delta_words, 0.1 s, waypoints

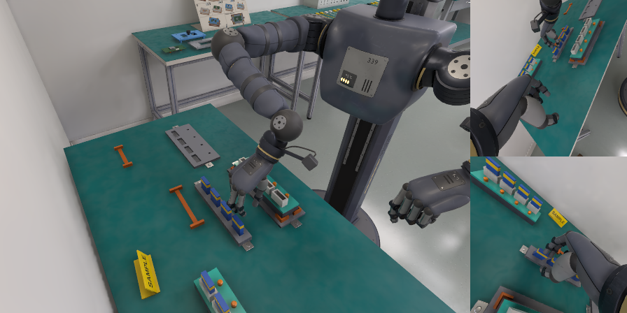R 40 557 471, 0 100 0, -84 0 -55, 26, tips 15 26 124, 24 67 126, 7 67 125, -10 40 63, -21 39 59. L 357 464 366, 2 100 0, 100 -2 -2, 27, tips 15 -18 124, 15 -76 125, 7 -43 74, -10 -40 66, -21 -39 59. Base. Camera 646, 1 64 77, 100 -1 0

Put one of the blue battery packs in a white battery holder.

R left 26 down 11 near 17t500500500i499500500m500500500r500500503l500500500 L left 1 up 1 tipaway 0 open 1t500500500i500500500m500500500r500500500l500500500 B500500500
